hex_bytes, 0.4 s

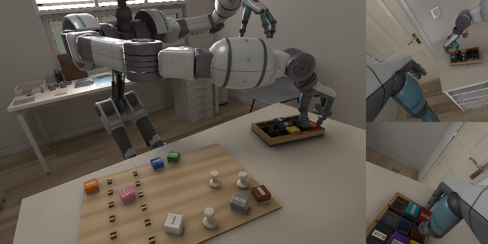R 430 372 660, 2 100 -1, 98 -2 19, 21, tips 21 28 154, 23 84 155, 9 55 82. L 332 102 1063, 0 100 0, -70 0 71, 119, tips 22 14 152, 30 -130 154, 6 -130 154. Camera 425, -4 44 89, 100 10 0

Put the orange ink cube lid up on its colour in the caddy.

7D263B5EA8007FE8E1C8E7FE8097F17F480F8008007F687A800800800800800800000800800800800800800800800800
